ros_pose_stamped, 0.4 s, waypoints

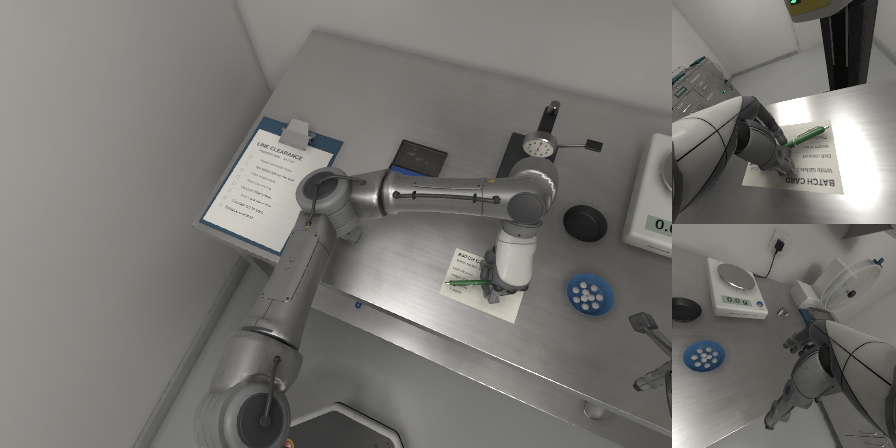R 686 103 170, 0 0 -100, 100 0 0, 104, tips 9 -10 133, 25 112 135, 7 113 135, -11 113 131. L 544 333 12, -16 6 -98, 34 94 0, 0, tips 18 -41 122, 19 -61 123, 7 -49 67, -11 -47 60. Camera 292 185 844, 2 42 -91, 93 -34 -13
right_pose: {position: {x: 0.6864, y: 0.1031, z: 0.1705}, orientation: {x: 0.707, y: 0.708, z: -0.001, w: 0.000}}
right_gripper: {position: 0.1037}
right_thumb: {thumb_x: 0.0088, thumb_y: -0.0099, thumb_z: 0.1331}
right_index: {index_x: 0.0249, index_y: 0.1122, index_z: 0.1349}
right_middle: {middle_x: 0.0065, middle_y: 0.1127, middle_z: 0.1353}
right_ring: {ring_x: -0.0114, ring_y: 0.1131, ring_z: 0.1314}
left_pose: {position: {x: 0.5444, y: 0.3333, z: 0.0120}, orientation: {x: -0.173, y: -0.981, z: -0.017, w: 0.085}}
left_gripper: {position: 0.0000}
left_thumb: {thumb_x: 0.0181, thumb_y: -0.0413, thumb_z: 0.1222}
left_index: {index_x: 0.0190, index_y: -0.0613, index_z: 0.1232}
left_middle: {middle_x: 0.0069, middle_y: -0.0489, middle_z: 0.0673}
left_ring: {ring_x: -0.0111, ring_y: -0.0468, ring_z: 0.0598}

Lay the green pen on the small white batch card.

right_pose: {position: {x: 0.6864, y: 0.1031, z: 0.1703}, orientation: {x: 0.707, y: 0.708, z: -0.001, w: 0.000}}
left_pose: {position: {x: 0.5442, y: 0.3328, z: 0.0047}, orientation: {x: -0.173, y: -0.981, z: -0.016, w: 0.086}}
left_thumb: {thumb_x: 0.0181, thumb_y: -0.0481, thumb_z: 0.1199}
left_index: {index_x: 0.0200, index_y: -0.0549, index_z: 0.1200}
left_middle: {middle_x: 0.0070, middle_y: -0.0489, middle_z: 0.0673}
left_ring: {ring_x: -0.0111, ring_y: -0.0468, ring_z: 0.0597}
